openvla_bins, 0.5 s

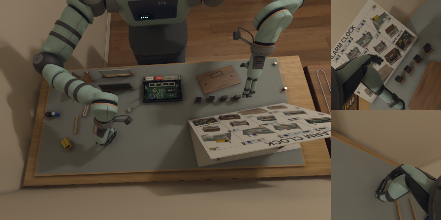R -222 117 636, 5 27 96, -54 82 -20, 23, tips 13 15 104, 12 62 105, 5 38 53. L 289 -109 581, 5 26 96, 4 -96 26, 81, tips 13 22 97, 18 -100 98, 4 -101 99. Base. Camera 682, -5 -26 -96

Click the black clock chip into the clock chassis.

209 88 135 132 142 182 24 128 128 128 128 128 128 128 128 128 128 128 128 128 128 128 254 128 128 128 128 128 128 128 128 128 128 128 128
